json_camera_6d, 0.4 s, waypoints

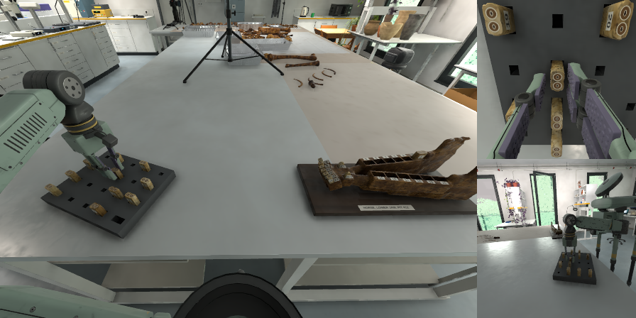R -384 30 537, 0 73 68, -35 64 -69, 26. Base. Head -1 43. Camera 451, 0 -73 -68
{"arm": {"position": [-0.384, 0.030, 0.537], "rotation": [0.937, 0.241, -0.255, -0.351, 0.637, -0.687], "gripper": 0.026}, "base": [0.000, 0.000, 0.000], "head": [-0.009, 0.750]}

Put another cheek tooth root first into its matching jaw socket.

{"arm": {"position": [-0.384, 0.030, 0.537], "rotation": [0.937, 0.241, -0.255, -0.350, 0.638, -0.686], "gripper": 0.010}, "base": [0.000, 0.000, 0.000], "head": [-0.009, 0.750]}
